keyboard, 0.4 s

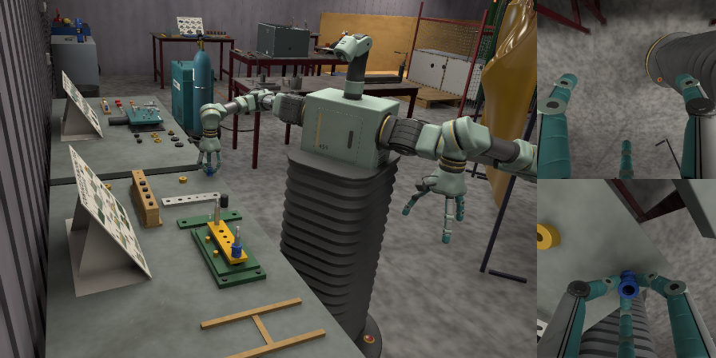R -204 722 1669, 0 100 0, 75 0 67, 23, tips 0 -18 146, 19 11 146, -17 8 146. L 476 525 961, 0 100 0, -82 0 58, 142, tips 0 82 147, 71 -41 147, -71 -41 147. Base. Camera 753, 3 41 91, 100 -7 0

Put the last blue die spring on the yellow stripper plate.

R> d1 r30 s11 x15 middle 0 1 0
